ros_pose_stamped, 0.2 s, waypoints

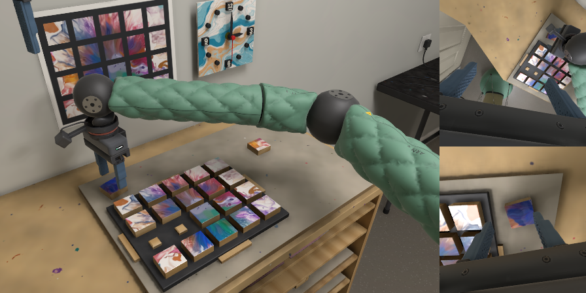R 924 -253 72, -1 1 -100, 99 -13 -1, 64. L 873 -67 430, 0 0 -100, 0 -100 0, 110. Camera 334 146 611, 48 -68 -56, -81 -58 1
right_pose: {position: {x: 0.9237, y: -0.2528, z: 0.0717}, orientation: {x: -0.752, y: -0.659, z: 0.001, w: 0.005}}
right_gripper: {position: 0.0641}
left_pose: {position: {x: 0.8733, y: -0.0672, z: 0.4298}, orientation: {x: -1.000, y: 0.000, z: 0.001, w: 0.001}}
left_gripper: {position: 0.1100}

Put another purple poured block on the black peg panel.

right_pose: {position: {x: 0.9368, y: -0.2578, z: 0.0641}, orientation: {x: -0.743, y: -0.670, z: 0.000, w: -0.001}}
left_pose: {position: {x: 0.8733, y: -0.0676, z: 0.4297}, orientation: {x: -1.000, y: 0.000, z: 0.001, w: 0.001}}
